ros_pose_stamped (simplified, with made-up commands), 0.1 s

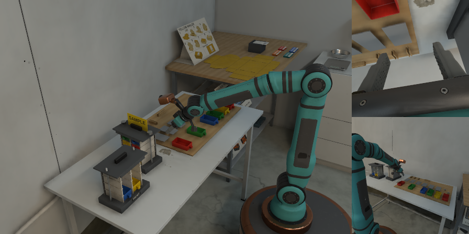R 692 -98 129, 60 -23 -77, 36 93 0, 68. Base. Camera 350 1400 1045, 18 -86 -48, -98 -20 -2
pose: {position: {x: 0.6917, y: -0.0975, z: 0.1286}, orientation: {x: 0.173, y: 0.924, z: -0.061, w: 0.336}}
gripper: {position: 0.0677}
base: {forward: 0.0000, left: 0.0000, turn_left: 0.000}

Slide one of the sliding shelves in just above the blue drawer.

pose: {position: {x: 0.7164, y: -0.1394, z: 0.0834}, orientation: {x: 0.174, y: 0.919, z: -0.065, w: 0.348}}
